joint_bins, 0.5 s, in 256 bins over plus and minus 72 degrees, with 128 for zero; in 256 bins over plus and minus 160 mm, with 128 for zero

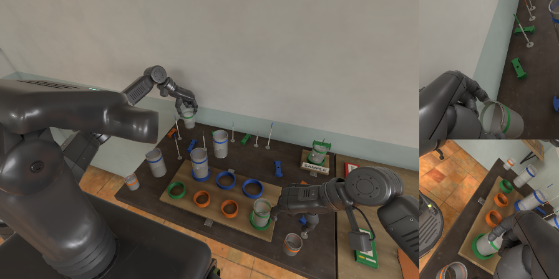R joints 84 87 -70 129 124 -73 -51, 290 -261 128, 1 0 -100, 0 100 0, 39, tips 16 9 124, 15 83 125, 6 44 74, -10 40 66, -22 40 58. L joints 84 31 -60 51 89 -73 -37, 664 225 104, 0 0 -100, -62 78 0, 27, tips 15 -17 124, 15 -74 126, 6 -44 68, -10 -40 60, -21 -40 54. Torso joints 254. Base. Camera -5 -198 652, 66 32 -68, 39 -92 -6

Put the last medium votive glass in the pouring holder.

121 136 123 128 126 134 114 105 128 128 128 128 128 128 128 128 128 128 128 128 129 127 130 139 137 131 154 138 109 137 32 128 128 128 128 128 128 128 128 125 128 127 126 128 127 126 127 128 128 128
